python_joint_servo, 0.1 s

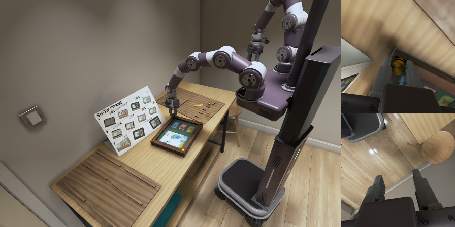R joints 18 8 7 135 1 29 -98, 314 -268 317, 1 0 -100, 98 -18 1, 50. L joints 17 64 28 52 0 35 -68, 526 335 60, 1 0 -100, -77 -63 -1, 24. Torso joints 836. Base. Camera -336 969 870, 65 -46 -60, -63 -77 -9
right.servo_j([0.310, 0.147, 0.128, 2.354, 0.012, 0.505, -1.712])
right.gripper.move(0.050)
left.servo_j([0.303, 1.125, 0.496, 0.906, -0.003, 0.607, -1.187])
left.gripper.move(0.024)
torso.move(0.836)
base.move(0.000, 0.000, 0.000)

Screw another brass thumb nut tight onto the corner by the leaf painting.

left.servo_j([0.304, 1.125, 0.494, 0.908, 0.001, 0.606, -1.588])
left.gripper.move(0.016)
